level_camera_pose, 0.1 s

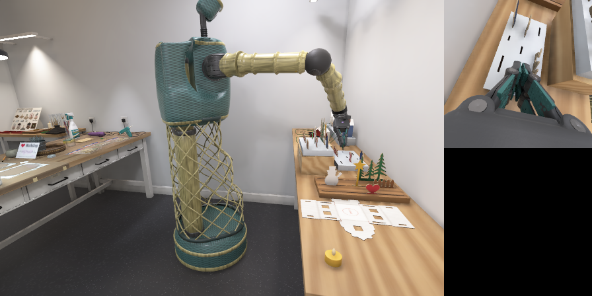R 662 352 1264, -17 72 -67, -97 0 25, 2. Base. Camera 434, -1 27 96, 100 5 0
R666588566483572433403500525002 B500500500

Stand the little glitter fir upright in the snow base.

R665587565486582445403500525000
